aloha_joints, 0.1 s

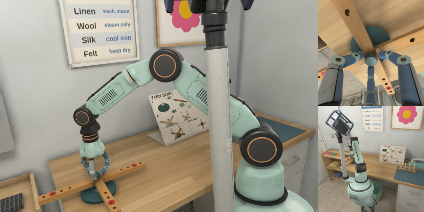R joints -46 39 82 -7 54 -165, 392 415 89, 0 0 -100, -82 -57 1, 39, tips 0 -27 147, 24 14 146, -24 13 147. Torso joints 284. Base. Camera -417 596 618, 81 -49 -31, -53 -85 -4
[-0.802, 0.676, 1.437, -0.115, 0.947, -2.878, 0.27, 0.000, -0.027, 0.147, 0.024, 0.014, 0.146, -0.024, 0.013, 0.147, 0.284, 0.000, 0.000, 0.000]

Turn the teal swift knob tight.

[-0.802, 0.676, 1.437, -0.115, 0.947, -2.876, 0.20, 0.000, -0.021, 0.146, 0.020, 0.012, 0.146, -0.019, 0.010, 0.146, 0.284, 0.000, 0.000, 0.000]
